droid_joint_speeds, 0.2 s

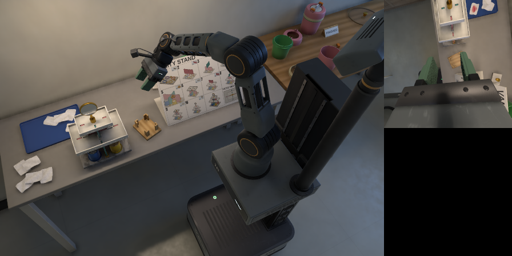R joints 68 15 104 -131 -55 -97, 341 -396 340, 66 1 -75, 2 -100 1, 50. Torso joints 535. Base. Camera 539 452 1219, -26 -53 -81, -91 42 1

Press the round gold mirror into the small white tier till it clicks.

[0.08, -0.05, 0.05, 0.00, -0.05, -0.06, 0.47, 0.000, 0.000, 0.000, 0.00]
